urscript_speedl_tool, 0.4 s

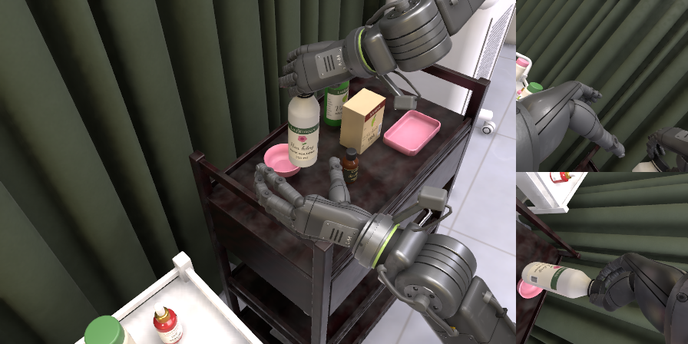R 42 438 585, -19 70 69, -97 -1 -26, 24, tips 13 22 104, 19 58 106, 3 58 106, -10 50 102, -23 53 92. L 20 426 399, -29 1 96, 94 20 28, 81, tips 13 10 103, 18 -89 104, 3 -90 105, -11 -90 102, -24 -88 86. Camera 1440, -6 73 68, 100 8 0

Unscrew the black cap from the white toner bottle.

speedl(in_tool([-0.010, -0.070, -0.041, 0.07, 0.00, 0.06]), a=5) # right
rq_move(227) # right
set_thumb([0.000, 0.000, 0.000]) # right
set_index([0.000, 0.000, 0.000]) # right
set_middle([0.000, 0.000, 0.000]) # right
set_ring([0.000, 0.000, 0.000]) # right
set_little([0.000, 0.000, 0.000]) # right
speedl(in_tool([-0.101, 0.160, 0.130, 0.03, -0.18, -0.23]), a=5) # left
rq_move(0) # left
set_thumb([0.000, 0.000, 0.000]) # left
set_index([0.000, 0.000, 0.000]) # left
set_middle([0.000, 0.000, 0.000]) # left
set_ring([0.000, 0.000, 0.000]) # left
set_little([0.000, 0.000, 0.000]) # left
